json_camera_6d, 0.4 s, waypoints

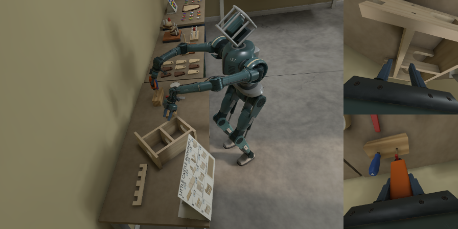R -163 -278 2019, -28 67 69, -8 70 -71, 42. L -36 20 1752, -25 87 42, 58 48 -65, 45. Base. Camera 1386, -17 -71 -68
{"right": {"position": [-0.163, -0.278, 2.019], "rotation": [0.957, 0.253, 0.146, -0.077, 0.700, -0.710], "gripper": 0.042}, "left": {"position": [-0.036, 0.020, 1.752], "rotation": [0.774, -0.080, 0.629, 0.581, 0.485, -0.654], "gripper": 0.045}, "base": [0.000, 0.000, 0.000]}

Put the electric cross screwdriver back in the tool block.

{"right": {"position": [-0.154, -0.241, 2.054], "rotation": [0.956, 0.257, 0.140, -0.084, 0.697, -0.712], "gripper": 0.032}, "left": {"position": [-0.036, 0.019, 1.752], "rotation": [0.773, -0.080, 0.629, 0.581, 0.485, -0.653], "gripper": 0.045}, "base": [0.000, 0.000, 0.000]}
